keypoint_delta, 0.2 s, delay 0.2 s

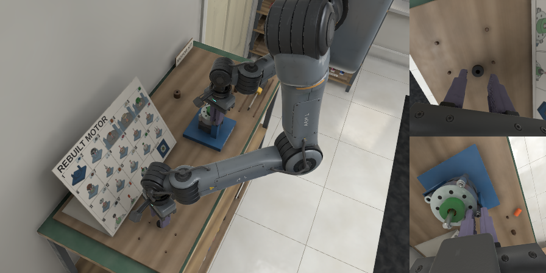R 100 963 862, 0 100 0, 76 0 -65, 12. L -67 1029 523, 0 100 0, -64 0 77, 37. Base. Camera 1087, 5 78 63, 100 -6 0

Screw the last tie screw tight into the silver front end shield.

R500493500490500503511500497 L500500500 B500500500
